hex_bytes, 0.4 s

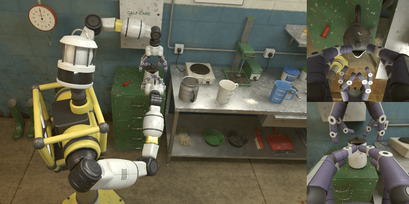R 73 1172 1659, -4 14 99, 100 0 4, 0, tips 29 -13 234, 29 13 235, -29 62 235, -29 -62 235. L 67 1132 1787, 0 100 7, 100 0 9, 47, tips 29 44 225, 29 -29 211, -29 -109 235, -29 108 235. Camera 2189, 4 65 76, 100 -6 0

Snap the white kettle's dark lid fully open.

82A80395C8238047FCFF7800800800800800800800800800800800800800801800800800800C4C8008008008008008008007F17FF80080D7FF
